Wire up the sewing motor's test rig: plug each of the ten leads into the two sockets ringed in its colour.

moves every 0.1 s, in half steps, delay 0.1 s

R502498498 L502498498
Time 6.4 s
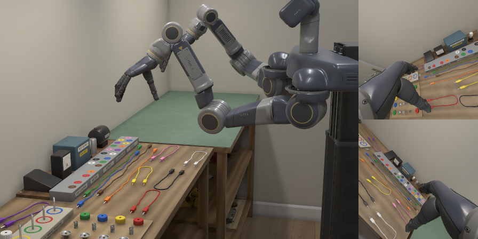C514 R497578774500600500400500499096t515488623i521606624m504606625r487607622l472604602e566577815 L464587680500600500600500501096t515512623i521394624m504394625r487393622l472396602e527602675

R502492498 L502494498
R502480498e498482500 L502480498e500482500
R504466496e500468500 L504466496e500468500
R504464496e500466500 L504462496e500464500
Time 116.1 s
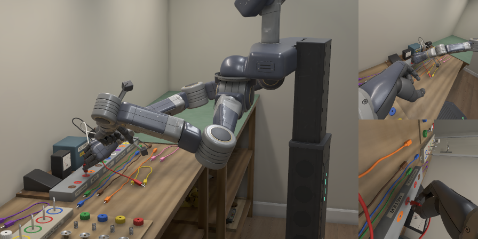C514 R416654706432567528467506406000t517536624i516557626m507545563r490543556l478542551e513604769 L457611642549570551572500431014t515473625i515433625m506457574r490460566l479461559e522603592

R502516508496502468500t503532485i507466481r500500499
R506518508498502484500t503536481i508462477
R508520512500500494500t504539478i509458473
R508524514t505543474i511455469
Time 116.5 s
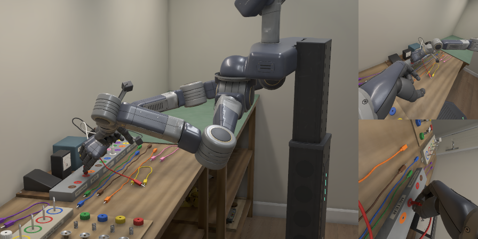C514 R416656706447581526467509406000t517536624i516557626m507545563r490543556l478542551e512601763 L457612642549570551572500431014t515473625i515433625m506457574r490460566l479461559e522603592

R508528516t506543473i512453466m500500499
R508532516502502496500t506541475i512451465
R508532516t507537477i513448463
Rt507537476i512448466
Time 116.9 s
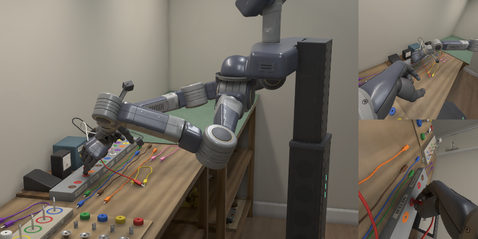C514 R416657707447581525468508406000t514543622i515563627m507545563r490543556l478542551e512603764 L457611642549571551572500431014t515473625i515433625m506457574r490460566l479461559e521603592

hold
hold
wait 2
R504520508t504519491i506468488
R504518508t500499500i500499500
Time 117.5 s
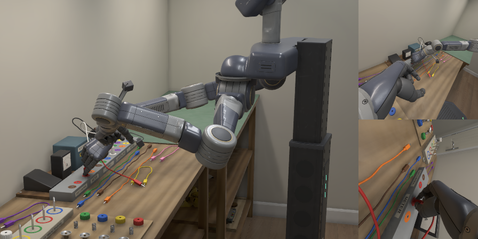C514 R417658707447581524468507406000t513545621i515565627m507545562r490543556l478542551e513603764 L457612642549570551572500431014t515473625i515433625m506457574r490460566l479461559e521603592

R502514504502500498500t500499500i500502500
R500508500t500498500i499503500
R502496494500500500500t500498500i499504500
R502488490500500502500t500501499i500502500
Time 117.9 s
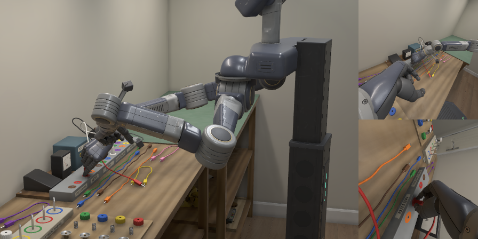C514 R416659707447582524468507406000t513541622i515565627m507545562r490543556l478542551e512603763 L457612642549570551572500431014t515473625i515433625m506457574r490460566l479461559e521603592

R506480488t501491501i500505499m500500502r500499502l500499501
R514470488t501489502i500501499m500499507r500498506l501498505
R524456488t501488502i500499499m500499505r500499505l500498504
R532444490t501493501m500499504r500499503l501498504
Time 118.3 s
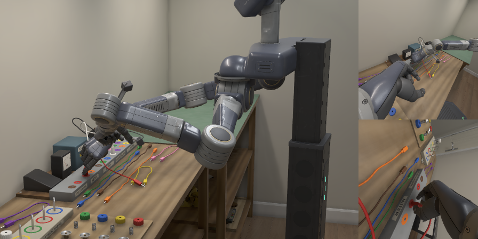C514 R417656705447581524468507406010t514533623i514570626m507545565r490542558l478541552e512602764 L457612642549570551572500431014t515473625i515433625m506457574r490460566l479461559e522603592

R542434490t501498500m500500502r500500502l501499504e496466532
R550430488r500500502e498460534
R552434488m500500502r500500502l500501503
R546444488m499500502r500500502l500500502
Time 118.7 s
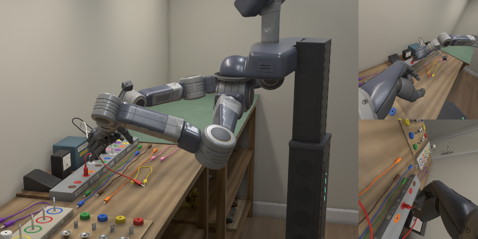C514 R425642702446581524468507406015t515526624i515568626m507544569r490541562l479539558e512595772 L457611642549570551572500431014t515473625i515433625m506457574r490460566l479461559e522603592

R532464492m499500502r500500502
R514484498m500500502r500500502
R506496500m500500502
Rm500500502r500499501
